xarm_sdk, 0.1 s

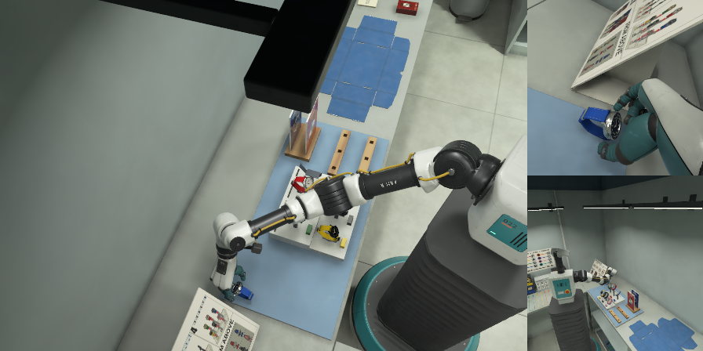R 507 -516 71, -5 24 -97, 97 23 0, 35, tips 15 12 124, 15 81 125, 6 43 74, -10 40 66, -21 39 60. Base. Camera 677 -156 1397, -34 -36 -87, -63 77 -7
arm.set_servo_cartesian([507.4, -515.8, 70.9, 179.8, -14.5, 103.2])
arm.set_gripper_position(312)
arm.move_thumb(14.8, 12.0, 124.5)
arm.move_index(15.0, 81.3, 125.5)
arm.move_middle(6.4, 43.2, 74.3)
arm.move_ring(-9.9, 40.0, 65.6)
arm.move_little(-21.5, 39.1, 59.8)
base.move(0.0, 0.0, 0.0)

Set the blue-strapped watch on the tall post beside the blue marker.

arm.set_servo_cartesian([507.7, -515.7, 71.0, 179.8, -14.5, 103.2])
arm.set_gripper_position(247)
arm.move_thumb(14.8, 17.0, 124.5)
arm.move_index(15.0, 76.3, 125.5)
arm.move_middle(6.4, 43.2, 74.4)
arm.move_ring(-9.9, 40.0, 65.8)
arm.move_little(-20.9, 39.1, 59.0)
base.move(0.1, 0.0, 0.0)
